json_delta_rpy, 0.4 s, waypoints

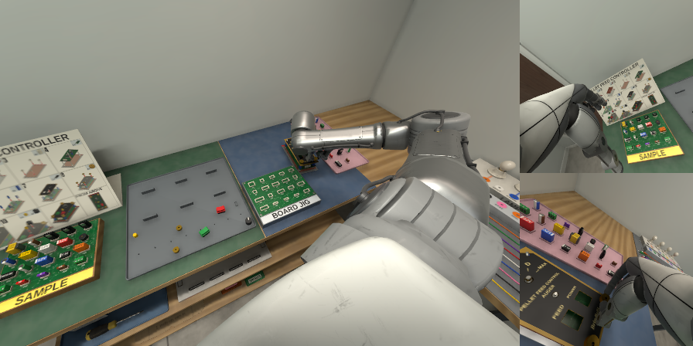R 421 -616 57, 2 0 -100, -42 -91 -1, 6, tips 17 35 122, 19 64 123, 7 48 68, -11 47 60. L 580 345 417, 0 0 -100, -100 0 0, 104, tips 9 10 133, 25 -112 135, 6 -113 135, -11 -113 131. Base. Head -39 48. Camera 116 -49 638, 51 -42 -75, -63 -77 0

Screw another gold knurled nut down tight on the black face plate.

{"right": {"position": {"x": -0.3, "y": -0.3, "z": -0.1}, "rotation": {"roll": -0.4, "pitch": 1.2, "yaw": -5.8}, "grip": 0.00, "thumb": {"thumb_x": 0.1, "thumb_y": 10.1, "thumb_z": -4.3}, "index": {"index_x": 1.4, "index_y": -8.1, "index_z": -3.4}, "middle": {"middle_x": 0.0, "middle_y": -0.8, "middle_z": 0.6}, "ring": {"ring_x": 0.0, "ring_y": 0.1, "ring_z": 0.0}}, "left": {"position": {"x": -0.7, "y": -0.6, "z": 0.4}, "rotation": {"roll": -0.1, "pitch": 0.0, "yaw": 0.0}}, "base": {"forward": 0.0, "left": -0.1, "turn_left": 0.0}, "head": {"pan": 0.1, "tilt": 0.0}}
